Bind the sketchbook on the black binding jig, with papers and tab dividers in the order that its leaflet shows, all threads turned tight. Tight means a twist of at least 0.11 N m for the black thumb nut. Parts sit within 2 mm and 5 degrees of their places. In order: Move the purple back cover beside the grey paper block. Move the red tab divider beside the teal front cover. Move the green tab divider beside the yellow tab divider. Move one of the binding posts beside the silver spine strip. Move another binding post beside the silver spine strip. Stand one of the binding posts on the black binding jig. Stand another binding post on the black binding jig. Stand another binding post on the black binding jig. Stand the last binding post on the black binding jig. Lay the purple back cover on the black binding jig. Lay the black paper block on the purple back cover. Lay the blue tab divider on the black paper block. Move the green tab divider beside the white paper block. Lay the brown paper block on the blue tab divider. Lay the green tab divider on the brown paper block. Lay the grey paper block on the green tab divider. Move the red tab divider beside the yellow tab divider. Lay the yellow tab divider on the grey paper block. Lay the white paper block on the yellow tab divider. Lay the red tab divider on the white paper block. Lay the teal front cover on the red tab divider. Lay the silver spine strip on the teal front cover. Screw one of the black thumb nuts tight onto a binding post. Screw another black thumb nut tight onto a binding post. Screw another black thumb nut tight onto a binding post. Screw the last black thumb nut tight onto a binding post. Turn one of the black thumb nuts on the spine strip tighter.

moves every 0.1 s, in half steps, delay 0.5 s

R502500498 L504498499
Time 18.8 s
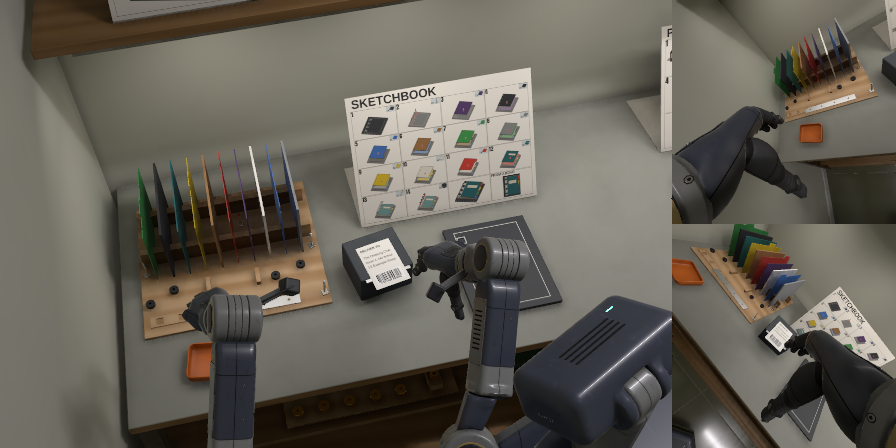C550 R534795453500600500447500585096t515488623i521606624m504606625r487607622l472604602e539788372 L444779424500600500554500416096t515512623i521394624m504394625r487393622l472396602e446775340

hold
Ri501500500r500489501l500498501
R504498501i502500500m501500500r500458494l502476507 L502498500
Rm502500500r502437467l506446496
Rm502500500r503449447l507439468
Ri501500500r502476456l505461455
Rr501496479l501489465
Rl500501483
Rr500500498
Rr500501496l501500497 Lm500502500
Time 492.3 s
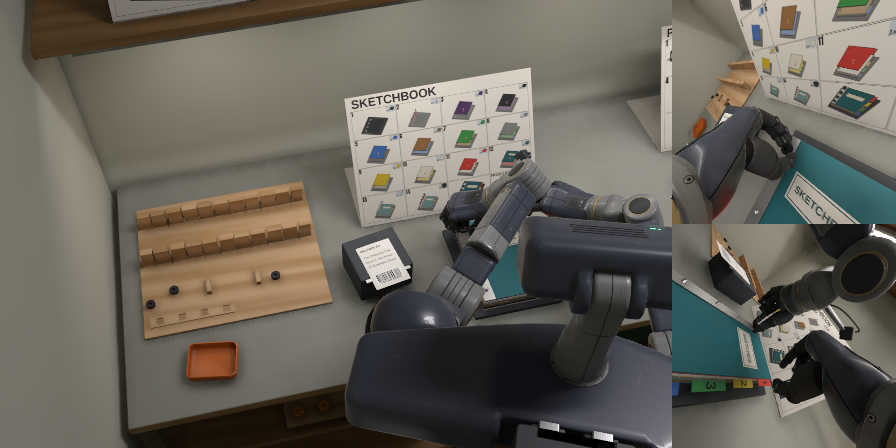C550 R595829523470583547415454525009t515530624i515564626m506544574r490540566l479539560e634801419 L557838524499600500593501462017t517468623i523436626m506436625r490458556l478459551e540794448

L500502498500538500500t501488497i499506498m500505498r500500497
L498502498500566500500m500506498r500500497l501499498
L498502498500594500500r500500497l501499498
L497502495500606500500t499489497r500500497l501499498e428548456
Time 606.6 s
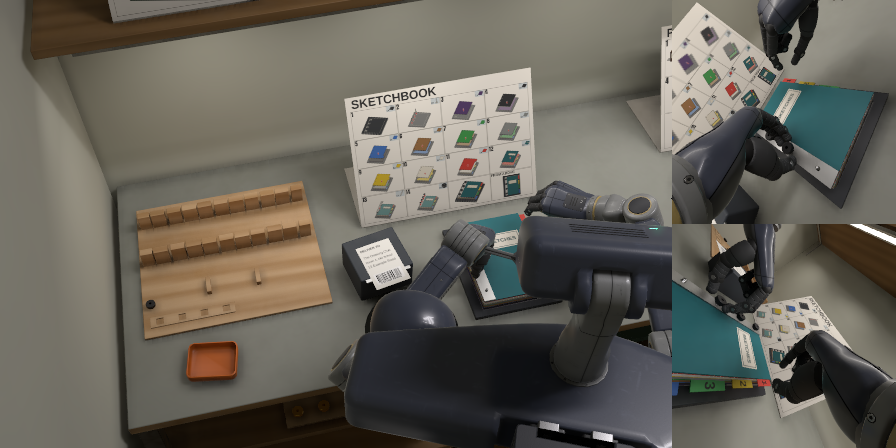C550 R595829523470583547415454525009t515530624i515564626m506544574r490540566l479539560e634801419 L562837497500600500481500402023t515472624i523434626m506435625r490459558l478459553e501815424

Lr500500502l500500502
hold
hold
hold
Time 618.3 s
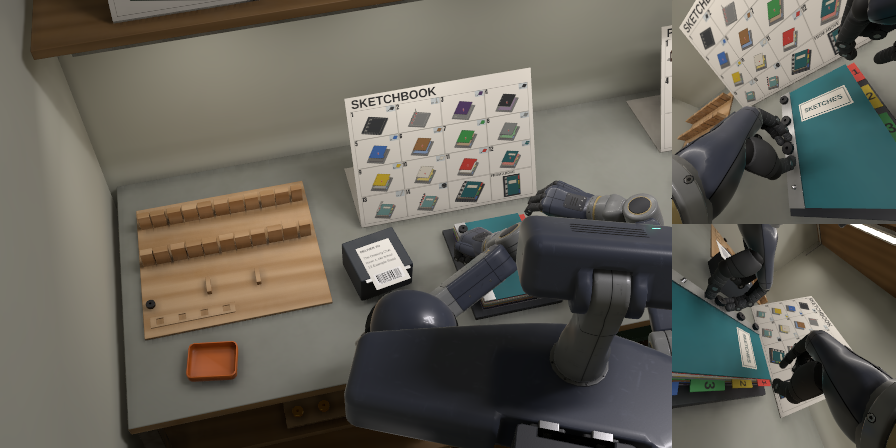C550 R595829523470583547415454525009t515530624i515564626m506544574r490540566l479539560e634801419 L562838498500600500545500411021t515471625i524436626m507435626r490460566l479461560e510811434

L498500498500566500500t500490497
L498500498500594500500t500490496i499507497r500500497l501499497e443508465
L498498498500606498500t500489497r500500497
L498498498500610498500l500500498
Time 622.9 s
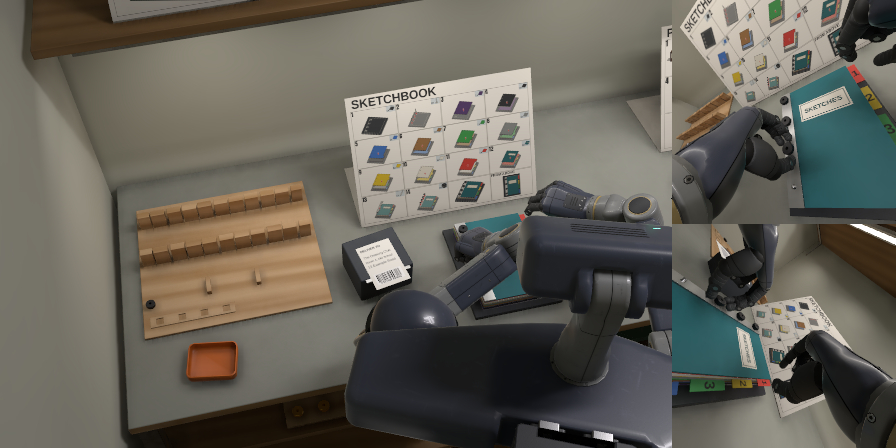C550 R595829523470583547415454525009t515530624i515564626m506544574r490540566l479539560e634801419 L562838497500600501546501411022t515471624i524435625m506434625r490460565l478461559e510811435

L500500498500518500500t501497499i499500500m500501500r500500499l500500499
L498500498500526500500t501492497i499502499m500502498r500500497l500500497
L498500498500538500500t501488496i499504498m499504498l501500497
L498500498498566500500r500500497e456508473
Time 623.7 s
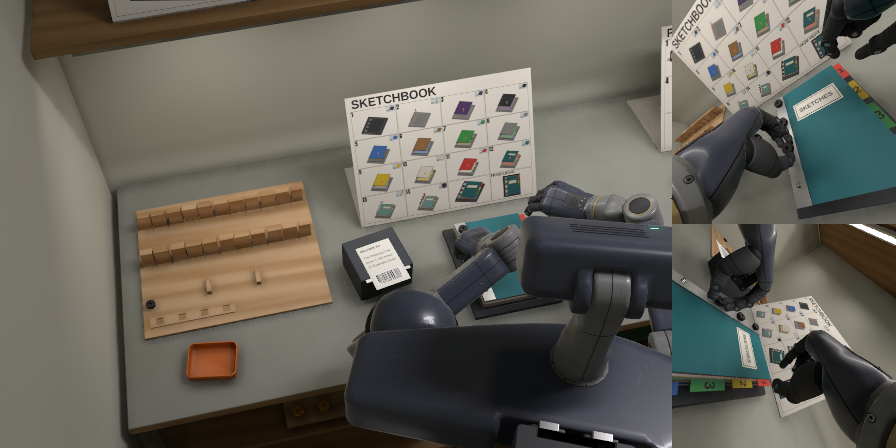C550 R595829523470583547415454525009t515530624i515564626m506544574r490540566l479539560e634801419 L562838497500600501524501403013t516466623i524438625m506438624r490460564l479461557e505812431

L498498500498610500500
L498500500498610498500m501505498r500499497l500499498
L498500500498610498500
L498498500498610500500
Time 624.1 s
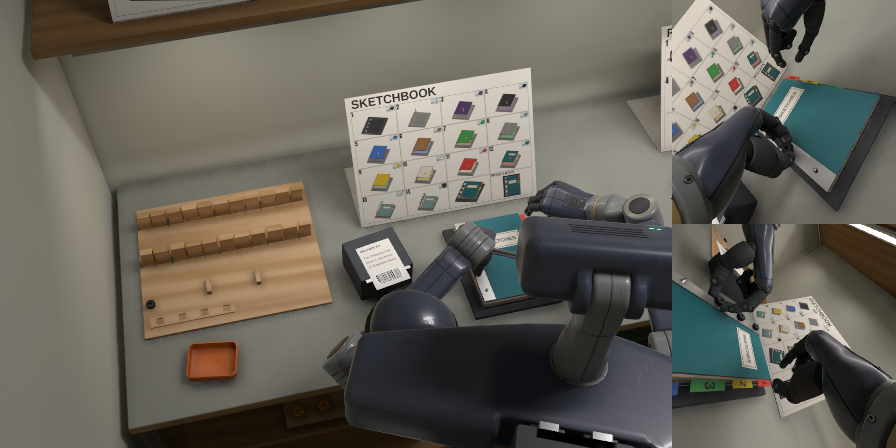C550 R595829523470583547415454525009t515530624i515564626m506544574r490540566l479539560e634801419 L562838497499600500450500413013t516466623i523438625m505439625r490460561l479460555e493811426

L500498498498610500500t498491498r500499499l500499499
L502498498498610500500
L502496498500602498500e567434575
L502496498500562498500i500504499r499499499l500499499
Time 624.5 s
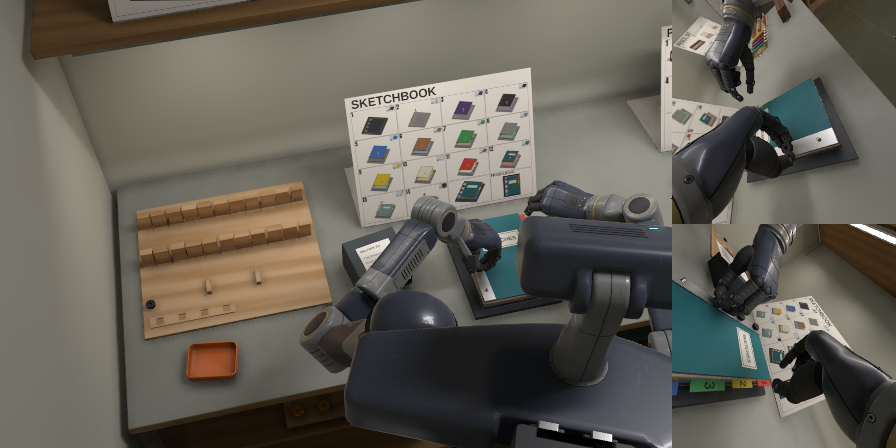C550 R595829523470583547415455525009t515530624i515564626m506544574r490540566l479539560e634801419 L562838498499600500402499479013t516466623i523438625m506439624r490459558l479459553e486801438

L500496498500522500500
hold
hold
L500498498500494500500t500492498i499503500m500504499r500499500
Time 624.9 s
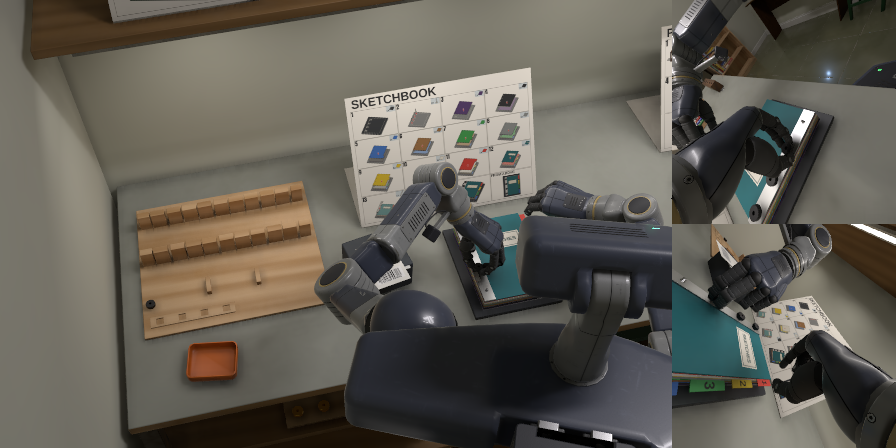C550 R595829523470583547415455525009t515530624i515564626m506544574r490540566l479539560e634801419 L562838498500600500417499556013t514467624i523439624m507439625r490459557l478458552e496787455

L500498498500482500500t500497500i500501500m500501500
L499498496500450500500t500501500i500499500m500499500r500501500
L499498496500416500500t500502500i500498500m500498500r500501500
L499498496500402500500t500503500i500497500m500498500e444552432
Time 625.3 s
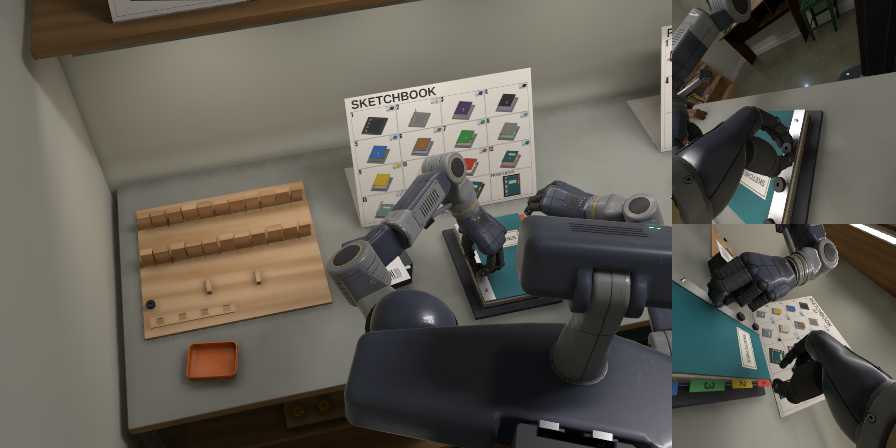C550 R595829523470583547415455525009t515530624i515564626m506544574r490540566l479539560e634801419 L562838498500600500423500564013t514467624i524439625m507438625r490458556l478458551e499785456

L499498496502400500500
L501498496502398500500m500499499
L503498496500398498500i500501500
L503500496500400498500
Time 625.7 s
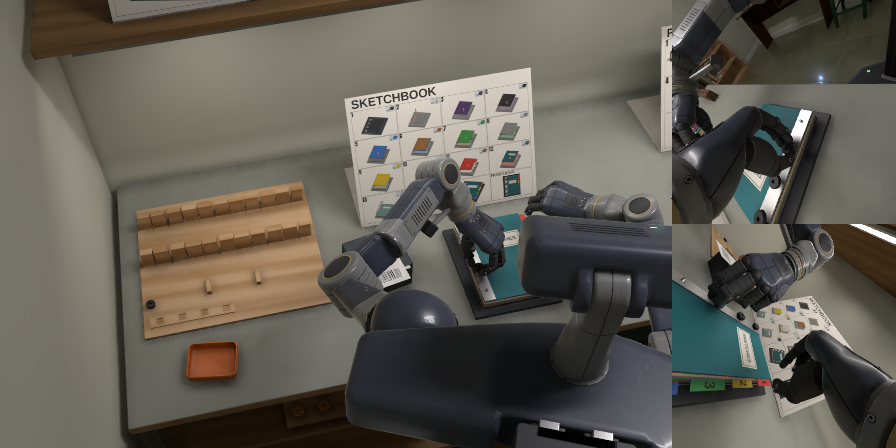C550 R595829523469583547415454525009t515530624i515564626m506544574r490540566l479539560e634801419 L562838498499600500405499532016t514468624i524438625m507437625r490458556l478458551e491792449

L503500496500400500500l500500501
L502500498500400500500t501501500r500500501
L502500498500398502500e552526492
L501500496500398502500
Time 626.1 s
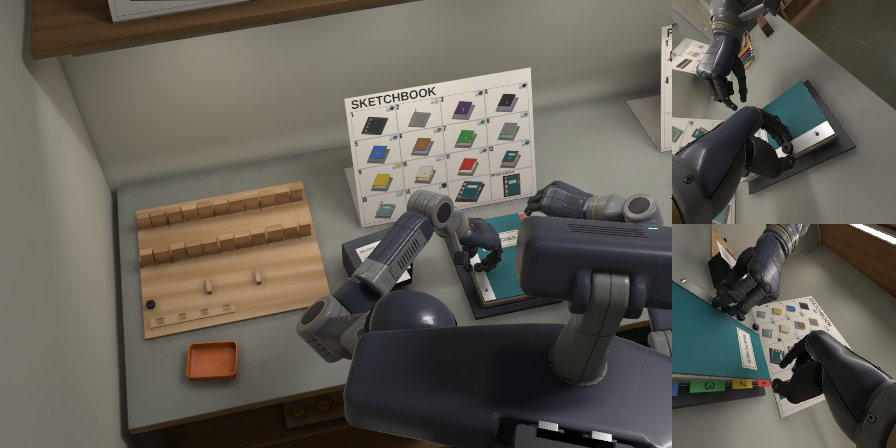C550 R595829523470583547415454525009t515530624i515564626m506544574r490540566l479539560e634801419 L561838497500600500410500457020t514470624i524436625m507435625r490458556l478458551e485803434

L500500498500398502500
L500504498500398502500e566490545
L502502498500406502500
L500500498500442502500
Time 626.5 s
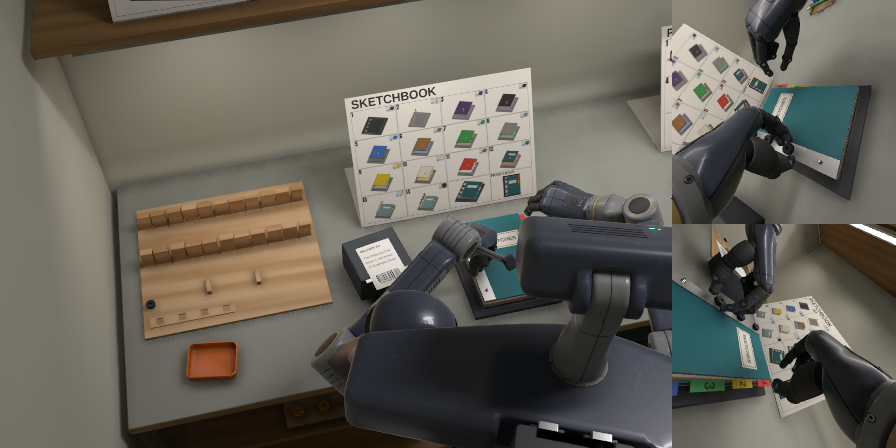C550 R595829523470583547415454525009t515530624i515564626m506544574r490540566l479539560e634801419 L562837497501600500465500406020t514471625i524437625m507435624r490458557l478458552e494812427

L501500496500480502500i500499500r500500502l500500501
L499498496500496502500i500498500m500500501r500501504l501503503
Lt500501500l501502503
L500500498r500503504l501502505
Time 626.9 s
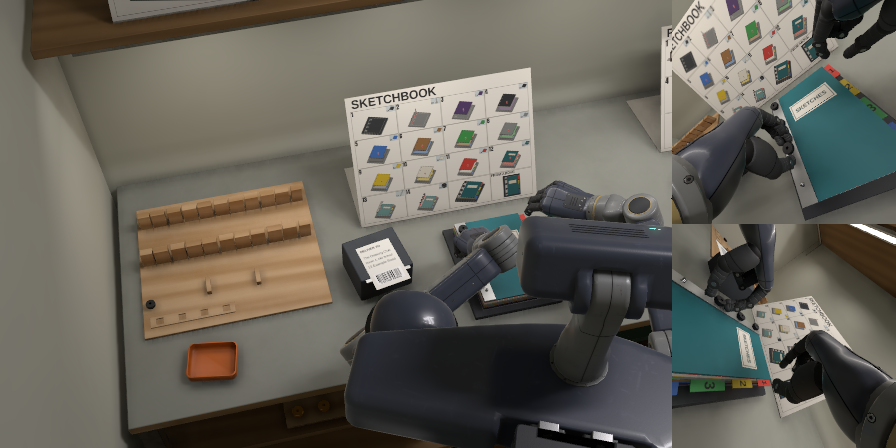C550 R595829523470583547415455525009t515530624i515564626m506544574r490540566l479539560e634801419 L562838498501600501538500407020t515471625i524437625m507435624r490458557l478458552e507811434

Lt500495500i500503500m500504500r500501506l501501505
L500500498500504500500i500504500m500505500r500500505
L498500498500508500500m500505500
L498500498500514500500i499500500m499501499
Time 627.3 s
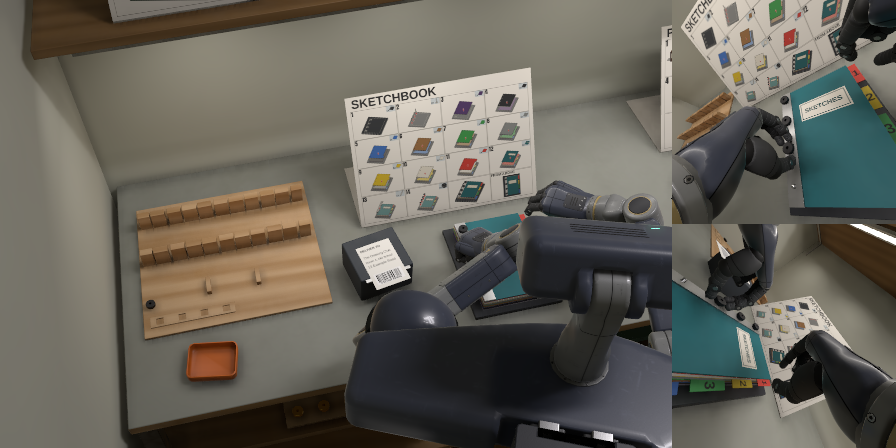C550 R595829523470583547415454525009t515530624i515564626m506544574r490540566l479539560e634801419 L562837497500600501546501411021t515471625i524435625m507435625r490459560l478460554e509810435

L500498498500518500500t501493498i499501500m499502499r500499499l500500499
L500498498500526500500t501488496i499504499m499504498r500500497l500500497
L498500498500538500500t501488496i499506498m500505498e470504485
L498500498500566500500t501488496i499508497m500507497r500500497
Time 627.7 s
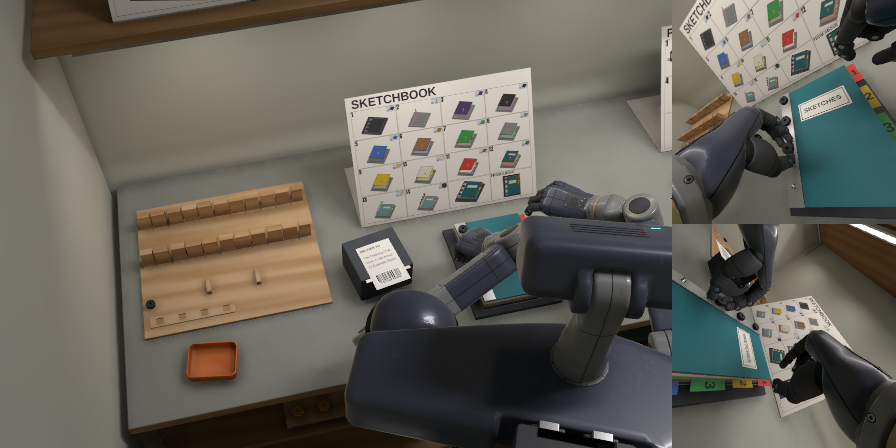C550 R595829523470583547415454525009t515530624i515564626m506544574r490540566l479539560e634801419 L562838497500600501544501410015t515468625i524438625m507438626r490460566l479461559e509810435

L498498498500594500500t500489497i499508498r500500497l501499498
L498498498500608500500i499507498m500506498l501499498e435494477
L498498498500610500500r500500497l501499498
L498498498500608500500t500488496l500500498
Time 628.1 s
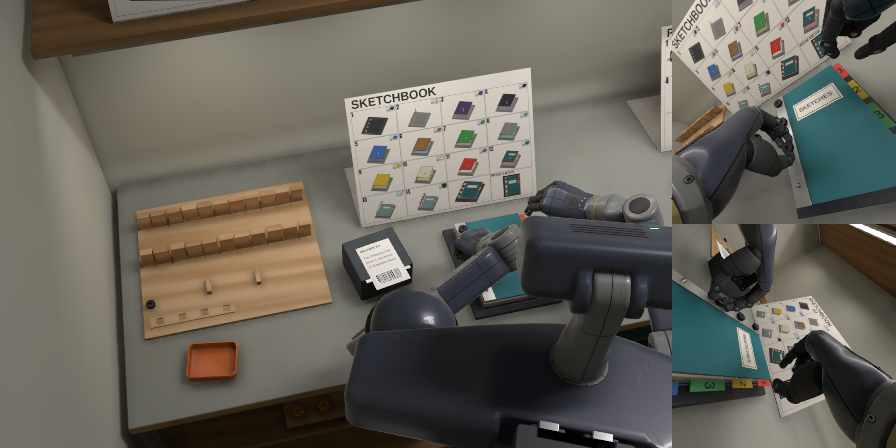C550 R595829523469583547415454525009t515530624i515564626m506544574r490540566l479539560e634801419 L562838497500600500524500403013t515465624i524437625m506439625r490460564l479461557e504811432

L498500498498604500500m500505498r500499497l500500498
L498500500498604500500
L498500500498604500500r500499498l500499498
L500500498498606500500
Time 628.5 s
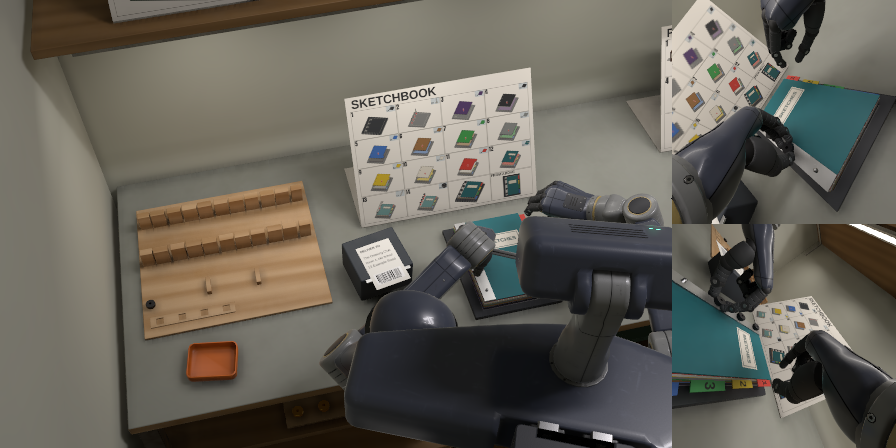C550 R595829523470583547415454525009t515530624i515564626m506544574r490540566l479539560e634801419 L562838497499600500450500413012t515466624i524438625m506439625r490460561l479460555e491810428

L500498498498610498500
L500498498498610500500r499499499l500499499
L502498498498606500500e573432578
L502496498498572500500
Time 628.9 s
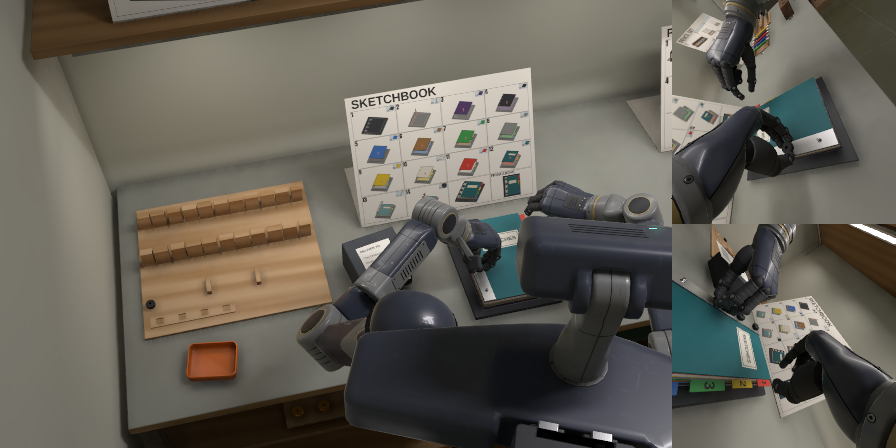C550 R595829523470583547415455525009t515530624i515564626m506544574r490540566l479539560e634801419 L561838498498600501403499475012t515466624i524438625m506439625r490459558l479460552e485800438

L500496498500530500500r500499499
hold
hold
hold
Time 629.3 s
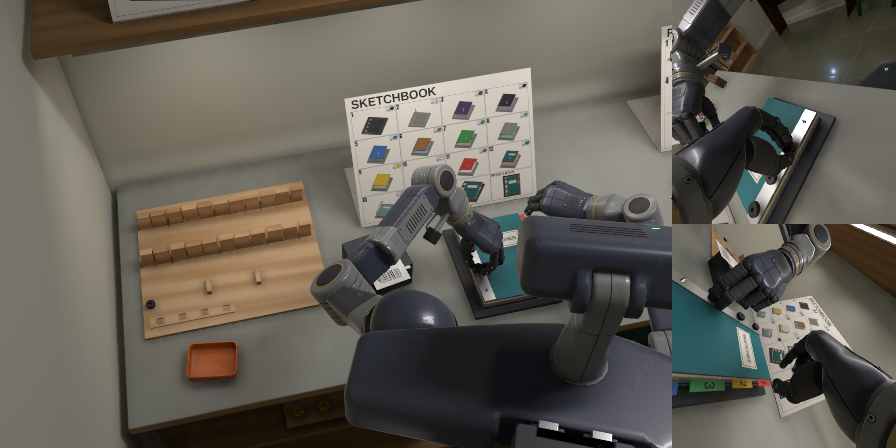C550 R595829523470583547415455525009t515530624i515564626m506544574r490540566l479539560e634801419 L562838498499600500415499553012t515466624i524438625m506439625r490458557l478458551e495787454

L501498496500494500500t500491497i499505498m500504498
L501498496500482500500t500497499i500502499m500502499
L499498496502450500500t500501500i500499500m500499500
L499496496502416500500t501502500i500497500m500498500
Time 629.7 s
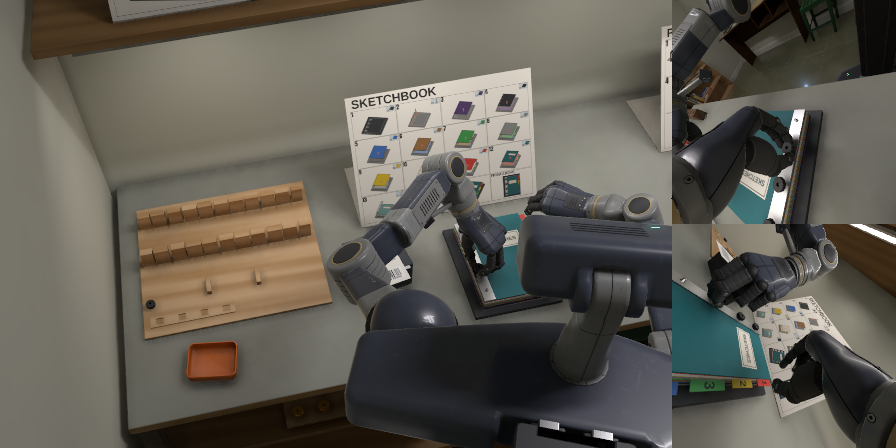C550 R595829523470583547415455525009t515530624i515564626m506544574r490540566l479539560e634801419 L562838498500600500423500564012t515466624i524438625m506439625r490457556l478458551e499785457

L499496496500402500500t501503500i500496500m500497500e442550434
L499498496500400498500m500498500
L501500496500398498500i500499500
L503498496500398500500i500501500m500499500
